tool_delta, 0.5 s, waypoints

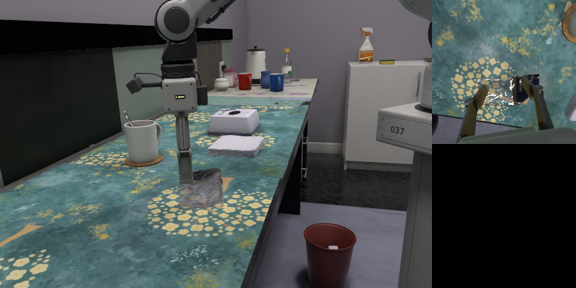R -72 244 673, 0 100 0, -10 0 99, 88. Camera 300, -1 28 96, 100 4 0

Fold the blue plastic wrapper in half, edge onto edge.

R466507502500500512467
